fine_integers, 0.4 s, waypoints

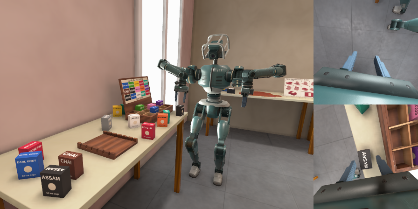R 436 -178 125, 25 0 -97, 4 -100 1, 60. L 450 297 152, 1 -1 -100, -100 8 -1, 51. Base. Camera 1764 329 405, -86 -47 -22, -48 88 2
43640,-17830,12502,31150,636,3985,5971,44952,29689,15177,21277,-23108,207,5092,0,0,0

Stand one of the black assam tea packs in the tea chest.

43487,-17419,7373,31116,-473,4097,5971,44931,29682,15183,21277,-23109,208,5092,4,4,0
